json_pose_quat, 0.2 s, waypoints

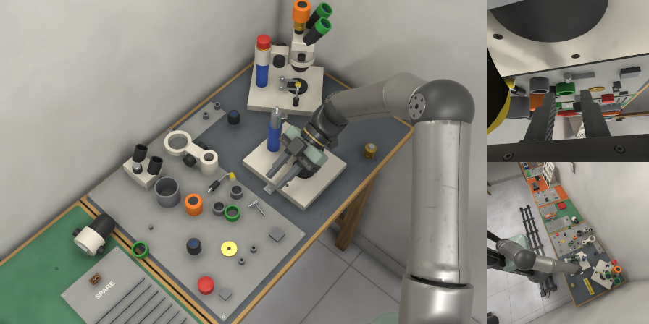R 502 -195 56, 15 77 -61, -98 20 0, 27. Base. Camera 113 361 1118, 37 -42 -83, -74 -67 1
{"arm": {"position": [0.502, -0.195, 0.056], "rotation": [0.339, -0.570, 0.695, 0.279], "gripper": 0.027}, "base": [0.000, 0.000, 0.000]}

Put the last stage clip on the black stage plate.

{"arm": {"position": [0.504, -0.182, 0.047]}}
